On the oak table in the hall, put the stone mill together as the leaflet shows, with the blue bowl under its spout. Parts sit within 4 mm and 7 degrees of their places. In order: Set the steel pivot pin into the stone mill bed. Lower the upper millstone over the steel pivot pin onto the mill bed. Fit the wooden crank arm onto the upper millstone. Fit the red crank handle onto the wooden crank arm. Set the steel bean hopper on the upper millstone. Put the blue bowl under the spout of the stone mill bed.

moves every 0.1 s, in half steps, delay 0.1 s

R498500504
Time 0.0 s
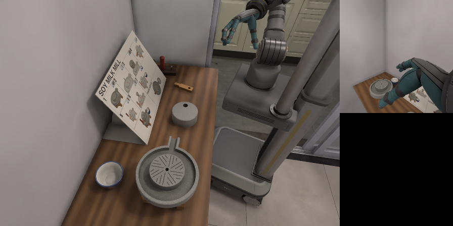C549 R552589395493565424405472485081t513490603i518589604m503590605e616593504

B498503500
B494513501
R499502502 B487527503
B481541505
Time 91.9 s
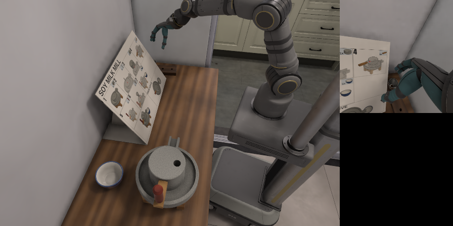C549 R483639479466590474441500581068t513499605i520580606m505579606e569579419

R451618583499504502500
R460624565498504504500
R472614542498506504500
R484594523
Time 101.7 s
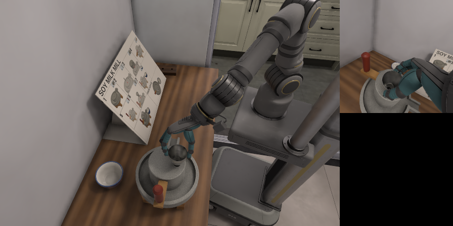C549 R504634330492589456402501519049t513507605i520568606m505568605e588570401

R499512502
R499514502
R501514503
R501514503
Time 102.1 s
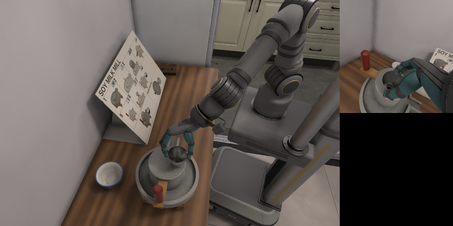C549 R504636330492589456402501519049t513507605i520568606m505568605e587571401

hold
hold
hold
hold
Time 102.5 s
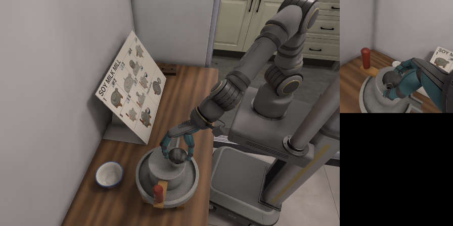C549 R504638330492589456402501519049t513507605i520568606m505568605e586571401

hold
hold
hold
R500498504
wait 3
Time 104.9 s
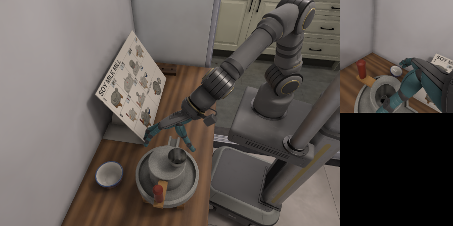C549 R493628331494589456401501515081t513475595i518602596m504603597e579573401

R359536517499486502500i499500500m500499500
R362554519499486502500t500501500i500501500
R367568519499486502500
R375582517499488502500t500500501m500501500
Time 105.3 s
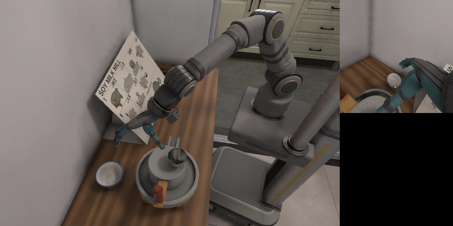C549 R472633334498590456400501508081t513476595i518602596m504602597e561585401

R382594516499488502500t500499500
R396606514499488502500t500499500
R409616512499488502500t500501500
R427622510499488502500t500501500
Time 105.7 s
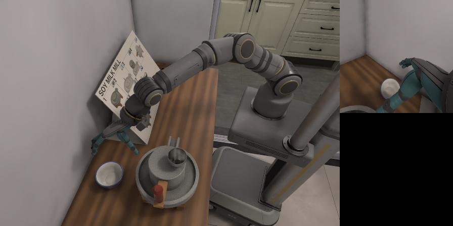C549 R454648336501589455400501501081t513476596i518603596m504603597e547603398

R444624508499488502500
R465608507499490502500
R482588504499492502500
R491556504
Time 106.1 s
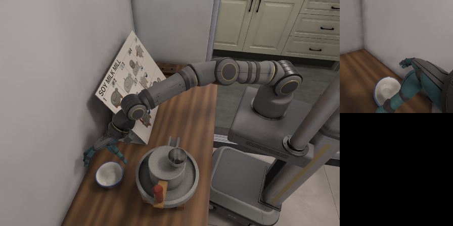C549 R446664336503589455400501495081t513477596i518603596m504603597e542617396

hold
hold
hold
hold
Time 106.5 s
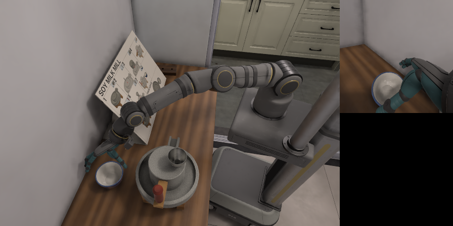C549 R445671337504589455400501493081t513477596i518603596m504603597e541622395

hold
hold
R502498501
hold
hold
R502496501
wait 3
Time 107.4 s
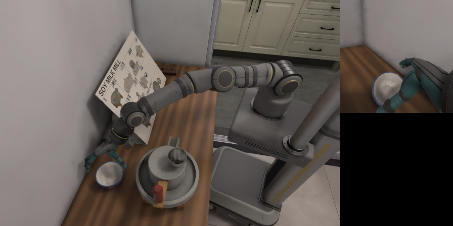C549 R445671337504589455400501493081t513477596i518603596m504603597e541622395

R502516501
R502534501
R504544502
R502544501
R502540501
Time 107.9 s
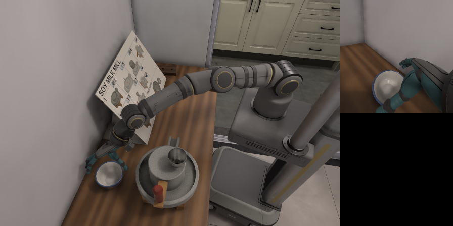C549 R445675337504589455400500493081t513477596i518603596m504603597e540623395

R501534503
R502524501
hold
hold
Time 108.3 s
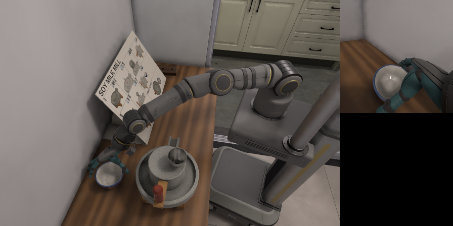C549 R446680337504589455400501493081t513477596i518603596m504603597e540626395

hold
R501498503
hold
Rt500502501i500494503m500497502
Rt500505503i500492504m500495503
Ri500493504m500495503
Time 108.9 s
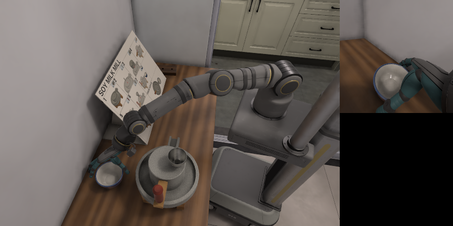C549 R446681337504589455400501493081t513478596i518600598m504602598e540626395

Ri500496503m500495504
Ri500497502m500495503
Rt500502501i500496503m500495503
Rt500502501i500499501m500494503
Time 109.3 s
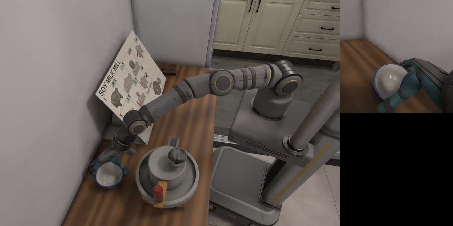C549 R446681337504589455400500493081t513482599i518595601m504596602e540626395

Rt500503502m500495503
Rt500498500m500495502
Rt500498499i500499500m500495501
Rm500495500
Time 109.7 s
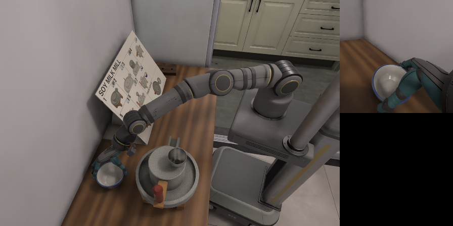C549 R445681337503589455400500493081t513482599i518594602m504589605e540626395

Rm500496500
Rm500496500
Rm500495500
hold
Rm499500500
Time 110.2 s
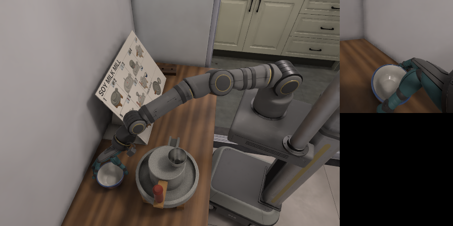C549 R445681337503589455400500493081t513481598i518593603m503583605e540626395

Rt500507503i499491503m500499500
Rt500513504i499487504m500496500
R502496501t500519506i499484505m500493500
R503476504m500493500
R504448509500502500500t499516504
R512416529500506500500m501492500
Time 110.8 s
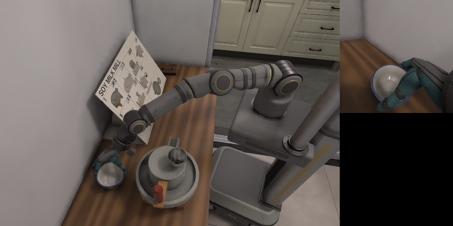C549 R446680337504589455400500493081t513484600i518590604m503583605e540626395

R524392550500508500500t499514503
R540382572498510499500
R554386588498510499500
R567394597500510500500
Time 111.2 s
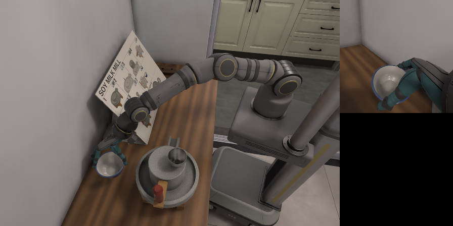C549 R449664343502589455400500497081t513486601i519590604m502584605e544606405

R579404601500510500500e580380581
R590414600501510498500e594388575
R600426598501508498500
R614440594501508498500t498512503m502490500
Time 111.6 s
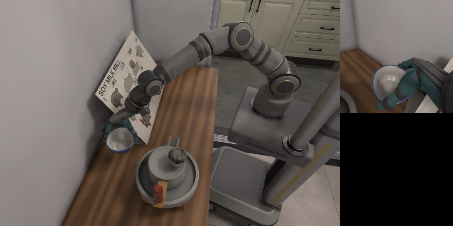C549 R459651357499589454400500502081t513486601i519590604m502584605e554591414

R623456590501508498500
R632478581501510498500
R635502574501510498500
R635534560501510498500
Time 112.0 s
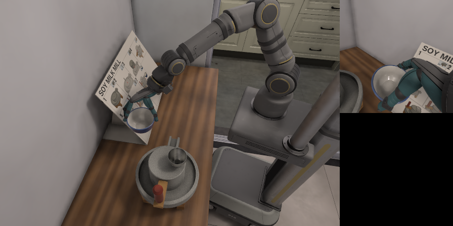C549 R476643370497589454400500507081t512485601i519590604m503584605e573577421

R629564550501510498500
R612596535501510498500
R595616526501510498500
R569628515501508498500t499512503i497486504
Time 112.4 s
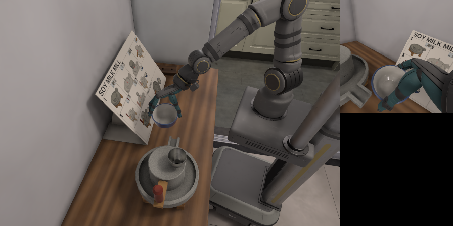C549 R496650379494589455401500513081t512485601i519590604m503584605e589571421

R549628509501508498500
R529614504501508498500
R516592504
R509560505
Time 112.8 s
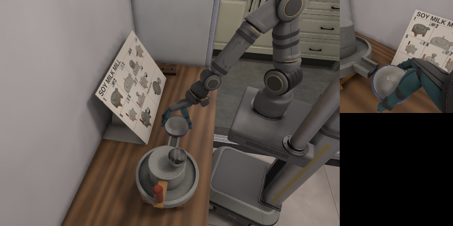C549 R505671380493589455402501518081t512485601i519590604m503584605e581573420

R504532505
hold
hold
hold
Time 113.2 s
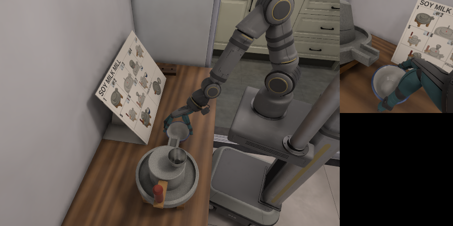C549 R506677380492589455402501519081t512485601i519590604m503584605e578574420

hold
R495502488496500503500t499511503i497486504m503490501
R490504475495500504500
R486506461493500505500
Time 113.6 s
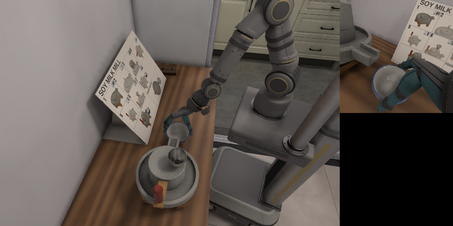C549 R506678380492589455402500519081t512485601i518590604m503584606e578574420

R486506457
R490510459495500504500
R491510464
R494510477
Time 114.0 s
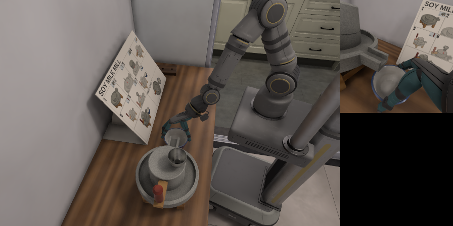C549 R503679372490587453402498519081t512484601i518590604m504584606e572577419

hold
hold
hold
hold
R502502501t498508502i498490503m501492500
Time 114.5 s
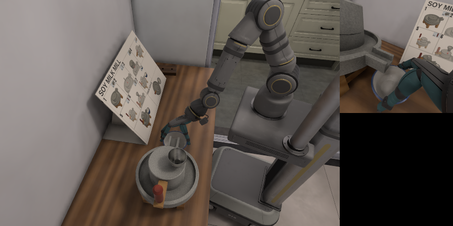C549 R503680371489587452402498519081t513484601i518590604m504584606e571577418

Rt500503501i499497501m500497500
Rt500499500i500501500m500501500
Rt500498499i500501499m500501500
R499502502t499498498i500501499m501502500
R499498502t499499499i500502499m501502500
R499480502t499496497i499506496m501508497
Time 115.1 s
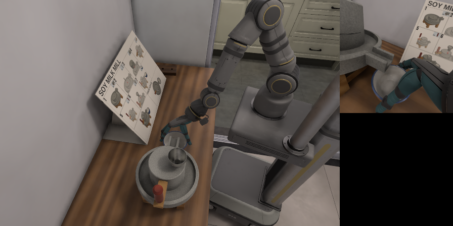C549 R503680371489587452402498519081t514479598i519592603m503587606e571577418

R501458503t499494494i499510493m500515492
R509432509t498493494
R520416517t500498498i500505496m499509494
R523424521t498501501i500502499
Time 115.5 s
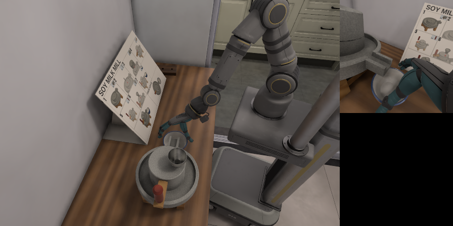C549 R503674371489587452402498519081t512473593i518601596m504600599e579573416

R523442521t500502501m500502499
R520460519t500502501
R519470516
R519472516499500497500
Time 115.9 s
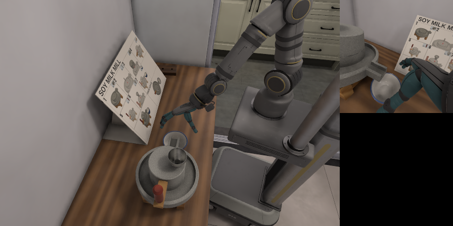C549 R507665374489587452402498519081t512475595i518603596m503603598e589570415

R519474516
R516472517
R520466519
R527456525
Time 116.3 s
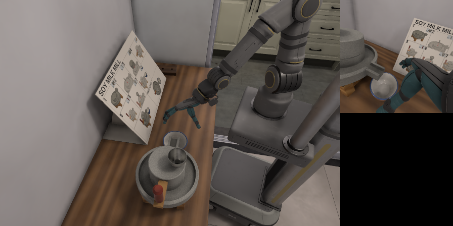C549 R509661376490587452402499519081t512476595i518602596m504603598e595569416

R535444532
R538442535
R538452535
R530468529502500501500
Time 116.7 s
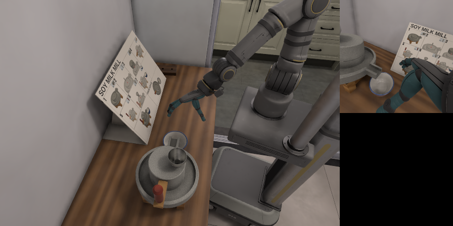C549 R514654380490587452402499519081t512476595i518602596m504603598e605569422

R520482519e538510522
hold
hold
R501500503
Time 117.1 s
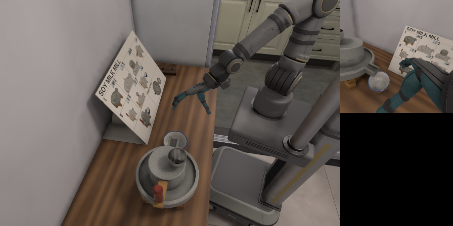C549 R518650383489587452402498519081t512476595i518602596m504603598e613571425

hold
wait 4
R497500501
hold
hold
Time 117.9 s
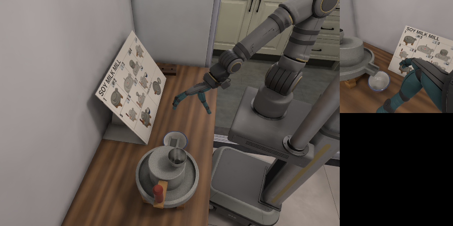C549 R518650383490587452402498519081t512476595i518602596m504603598e613571426

R499500502
hold
hold
hold
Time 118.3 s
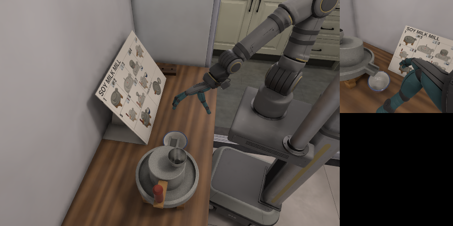C549 R518650383489587452402498519081t512476595i518602596m504603598e613571426

hold
hold
hold
hold
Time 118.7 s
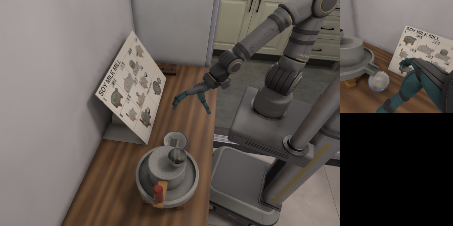C549 R518650383489587452402498519081t512476595i518602596m504603598e613571426

done
